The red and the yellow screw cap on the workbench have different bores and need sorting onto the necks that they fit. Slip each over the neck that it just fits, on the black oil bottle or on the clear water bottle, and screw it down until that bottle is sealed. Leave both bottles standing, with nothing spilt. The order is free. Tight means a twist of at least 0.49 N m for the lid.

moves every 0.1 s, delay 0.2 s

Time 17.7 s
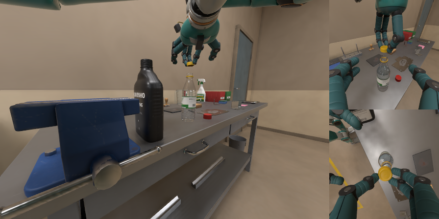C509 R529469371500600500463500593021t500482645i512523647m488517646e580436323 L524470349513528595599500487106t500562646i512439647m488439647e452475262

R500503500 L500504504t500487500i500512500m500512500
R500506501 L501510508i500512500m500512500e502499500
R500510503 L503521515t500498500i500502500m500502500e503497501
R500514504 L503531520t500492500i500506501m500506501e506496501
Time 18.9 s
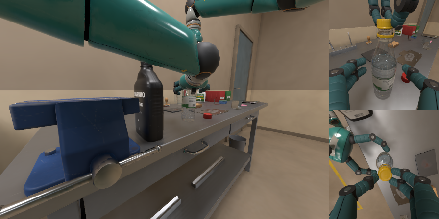C509 R529477372500600500463500593021t500482645i512523647m488517646e582438324 L527501369513527595599500487076t500547646i512454647m488454647e467475262

Le504501499
hold
L500500500
hold
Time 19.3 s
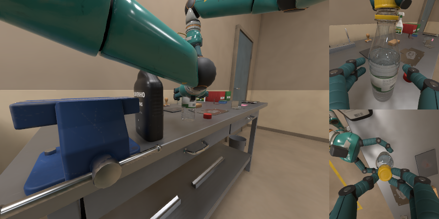C509 R529477372500600500463500593021t500481645i512522646m488516646e582438323 L527505371513528595599500487079t500549646i512452647m488452647e469475262

Lt500496500i500504500m500504500
R500501500 Li500505500m500505500
R500503500 Lt500496500
R500504500 Lt500497500i500505500m500505500
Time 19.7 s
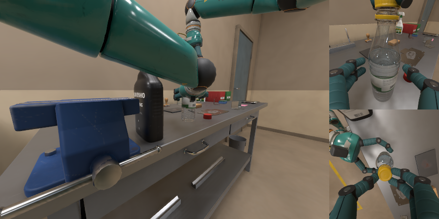C509 R529478372500600500463500593021t500481645i512522646m488516646e582438323 L527505371513528595599500487077t500547646i512453647m488453647e469476262

R500504500500504500500 Li500505500m500505500
R500503499499521500500t500517493i500483494m500490496 Lt500498500i500505500m500505500
R500503499499540500500t500519493i500482494m500488496 Lt500496500i500505500m500505500
R500503499499550500500t500521491i500480493m500487495 Lt500496500i500505500m500505500
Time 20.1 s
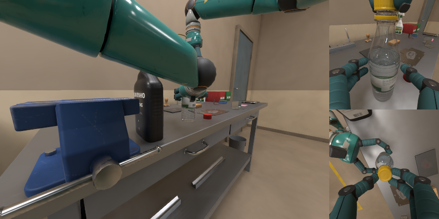C509 R528478372499600501468499595021t500481645i512522646m488516645e583439324 L527505371513528595599500487067t500544646i512459647m488459647e469476262

R500503499500552500500 Lt500496500i500505500m500505500
R499502499500552500500 Lt500495500i500499500m500499500
R499502500500552500500e499497499 Lt500495500i500499500m500499500
R499502500499553500500 Lt500496499i500504499m500504499
